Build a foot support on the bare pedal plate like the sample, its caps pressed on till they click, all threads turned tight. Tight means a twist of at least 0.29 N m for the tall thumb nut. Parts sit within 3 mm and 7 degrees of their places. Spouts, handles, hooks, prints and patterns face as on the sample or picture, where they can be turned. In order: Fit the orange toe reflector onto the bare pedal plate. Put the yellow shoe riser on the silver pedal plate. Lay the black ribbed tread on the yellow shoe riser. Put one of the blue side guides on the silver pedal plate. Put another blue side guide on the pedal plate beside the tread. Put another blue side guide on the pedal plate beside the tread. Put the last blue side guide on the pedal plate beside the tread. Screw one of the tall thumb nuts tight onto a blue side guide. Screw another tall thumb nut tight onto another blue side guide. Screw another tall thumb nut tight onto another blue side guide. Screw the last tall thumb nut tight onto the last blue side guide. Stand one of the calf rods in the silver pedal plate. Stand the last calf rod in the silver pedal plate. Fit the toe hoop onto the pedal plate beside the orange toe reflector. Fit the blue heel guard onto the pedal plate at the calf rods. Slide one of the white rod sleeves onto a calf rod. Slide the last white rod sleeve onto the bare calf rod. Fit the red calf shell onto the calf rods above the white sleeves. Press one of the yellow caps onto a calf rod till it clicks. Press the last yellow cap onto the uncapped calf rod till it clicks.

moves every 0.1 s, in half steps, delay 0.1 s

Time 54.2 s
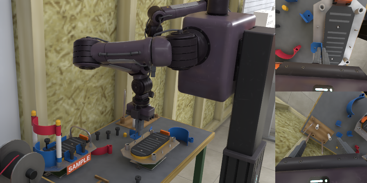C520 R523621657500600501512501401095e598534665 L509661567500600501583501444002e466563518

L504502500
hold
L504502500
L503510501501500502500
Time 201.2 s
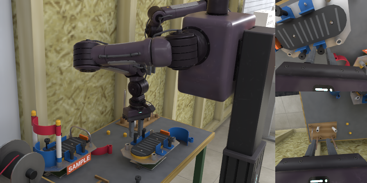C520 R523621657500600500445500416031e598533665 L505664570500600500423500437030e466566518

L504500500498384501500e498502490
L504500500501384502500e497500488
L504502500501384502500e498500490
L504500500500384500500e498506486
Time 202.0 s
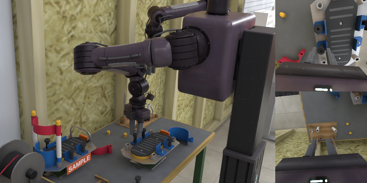C520 R523621657500600500445500416031e598533665 L505664570500600500578500437030e466568517

L503500501501384502500e494494487
L506500498500384500500e496498486
L504500500500384500500
L503502501500392500470
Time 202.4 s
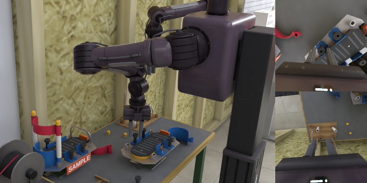C520 R523621657500600500445500416031e598533665 L505664570500600500598500520030e466567517

L503502501500432500500
L504500500500476500500
hold
hold
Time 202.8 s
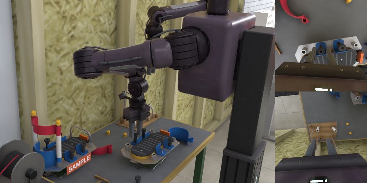C520 R523621657500600500445500416031e598533665 L505664570500600500575500566026e467571516

hold
hold
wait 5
L505500502498548501500e495484498
L505500502498598501500
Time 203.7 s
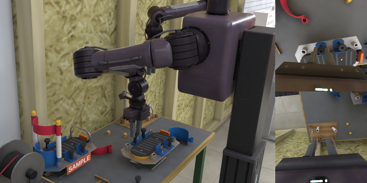C520 R523621657500600500445500416031e598533665 L505664570500600500575500566021e467571516

L505500502498616501500e495472504
L505500502498616501500
L505500502498616501500e495470504
L505500502498616501500
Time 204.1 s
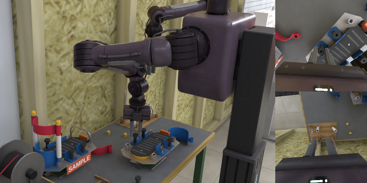C520 R523621657500600500445500416031e598533665 L505664570500600500600500492021e466565518

L505500502498616501500e499470509
L505500502498616501500
L505500502498618501500e499466509
L505500502498618501500
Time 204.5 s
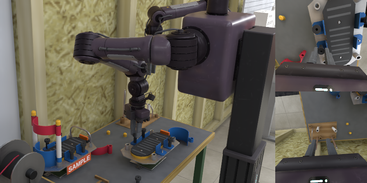C520 R523621657500600500445500416031e598533665 L505664570500600500557500418021e466559522

L505500502498616501500
L505500502500616500500e506464513
L505500502500616500500
L505500502498616501500e500480500
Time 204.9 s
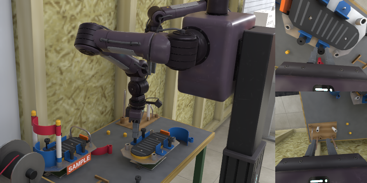C520 R523621657500600500445500416031e598533665 L505664570500600500472500404021e468551527

L505500502500616500500e498494494
L505500502500616500500e495502489
L505500502500618500500e495498489
L505500502500616500500e494504487
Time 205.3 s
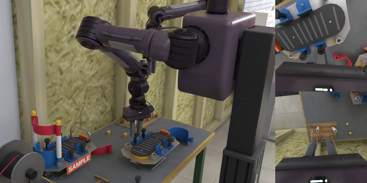C520 R523621657500600500445500416031e598533665 L505664570500600500408500461021e469548528

L505500502500616500500e494506487
L505500502500616500500e494504487
L505500502500618500500e494504487
L505500502500616500500e495500489
